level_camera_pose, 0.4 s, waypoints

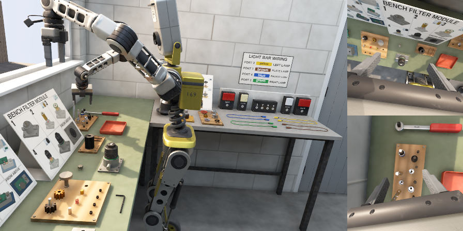R -505 463 1484, -13 91 40, 95 0 31, 78. L -436 157 996, 0 100 0, -2 0 100, 110. Base. Camera 605, 3 32 95, 100 -9 0
R374616621487591540595500531078 L391539499500600500498500600110 B500500500

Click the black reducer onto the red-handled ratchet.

R376625631495595532598499518039
